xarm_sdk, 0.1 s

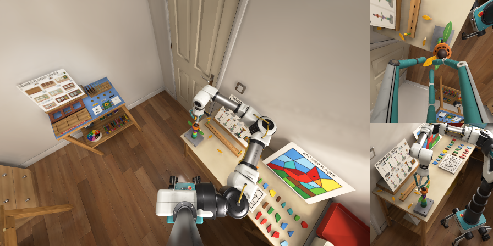R 567 -86 314, 15 2 -99, -47 88 -6, 25, tips 0 -23 200, 8 5 196, -21 13 199. Base. Camera 53 -6 1156, 49 1 -87, 2 -100 0
arm.set_servo_cartesian([566.6, -85.9, 313.6, -176.6, 8.1, -151.4])
arm.set_gripper_position(121)
arm.move_thumb(0.0, -22.7, 199.6)
arm.move_index(7.6, 4.7, 196.3)
arm.move_middle(-21.0, 13.3, 199.1)
base.move(0.0, 0.0, 0.0)

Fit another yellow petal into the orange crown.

arm.set_servo_cartesian([566.3, -85.9, 333.7, -176.7, 8.1, -151.4])
arm.set_gripper_position(123)
arm.move_thumb(0.0, -23.2, 199.2)
arm.move_index(8.3, 4.9, 197.1)
arm.move_middle(-21.0, 12.4, 199.1)
base.move(0.1, -0.2, 0.0)
